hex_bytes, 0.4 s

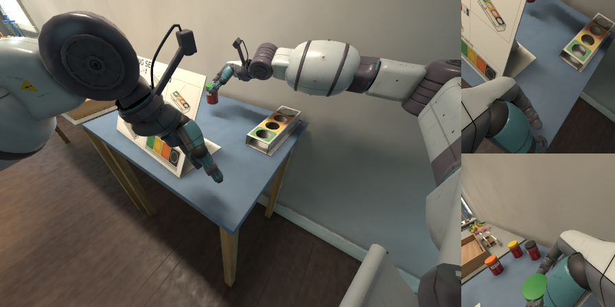R -74 269 729, -78 63 2, 2 -1 100, 28, tips 21 23 153, 22 87 155, 9 56 79. L -34 267 238, 59 72 -37, 23 -59 -77, 4, tips 21 -41 153, 24 -76 155, 9 -55 93. Base. Head -40 42. Camera 407, 0 67 74, 100 0 0

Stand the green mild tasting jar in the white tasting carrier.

6294A85AC8F07FF74EE34800800800800800800800800800800800800800800800F64800800800800800800800800800800800800800800
